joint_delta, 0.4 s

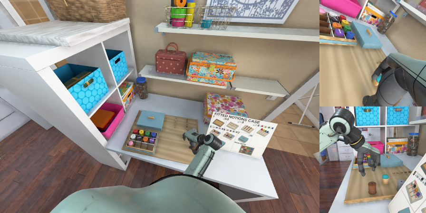R joints 8 5 111 35 -99 -56, 521 62 101, 0 1 -100, 52 86 1, 32, tips 19 21 149, 20 92 150, 8 53 89, -13 48 80. Torso joints 656. Base. Head 33 46. Camera 98 43 877, 59 37 -72, 54 -84 0

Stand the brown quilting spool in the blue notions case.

R558550432508487449501t500501500i499500500m500500500r500500500 B500500500
